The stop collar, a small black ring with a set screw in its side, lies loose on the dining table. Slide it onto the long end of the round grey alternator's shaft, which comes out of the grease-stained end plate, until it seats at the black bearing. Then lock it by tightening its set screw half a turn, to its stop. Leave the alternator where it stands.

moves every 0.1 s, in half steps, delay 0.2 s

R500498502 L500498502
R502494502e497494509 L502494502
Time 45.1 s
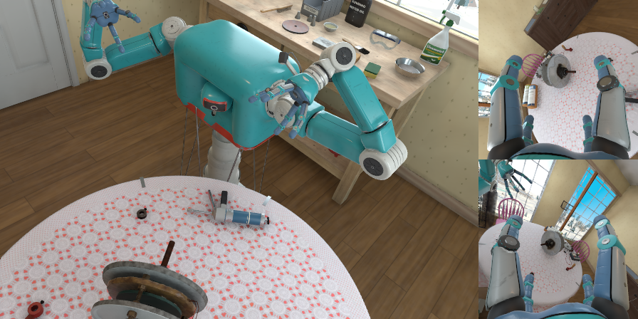C546 R430627488543507410412527461126t500427623i572500623m500572623r428500623e396693548 L538632414430549448440499580126t500573623i573500623m500427623r427500623e617657413

R502482502e492480526 L502482502e493490493
R502468502e490464536 L502468502e488478490
R500458502e490452538 L500458502e490466491
R500448502e492442534 L500450502e491456493
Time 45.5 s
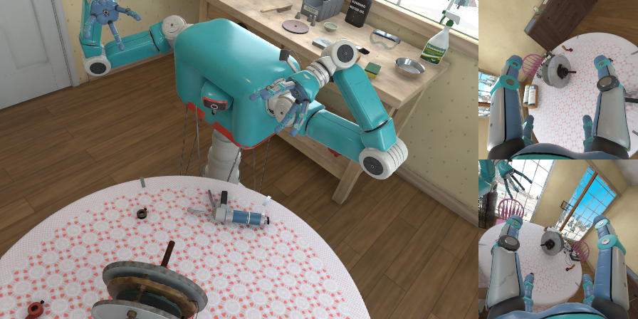C546 R430623488543507410412527461126t500427623i572500623m500572623r428500623e394688553 L538628414430549448440499580126t500573623i573500623m500427623r427500623e616654412

R502446502e493440528 L502446502e493454495
R502456502e497452521 L502456500e495462497
R500462500e499460518 L500462500e497466496
R500460500e499458518 L500460500e497464496
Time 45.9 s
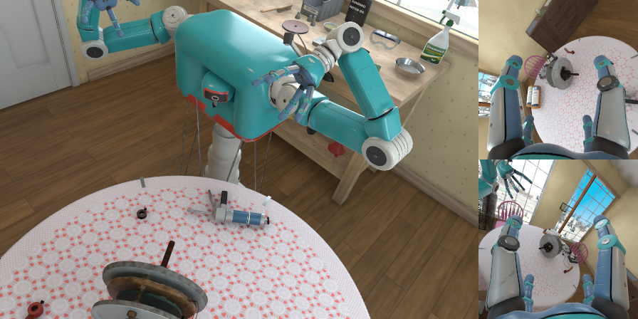C546 R430613489543508410412527461126t500427623i572500623m500572623r428500623e392675559 L538618414430549448440499580126t500573623i573500623m500427623r427500623e615644411

R500458502e499456518 L500458502e495462497
R500458502e499456516 L502458502e495462497
R502460500e498458514 L502460502e495464497
R502462500e498458514 L500462500e495466497
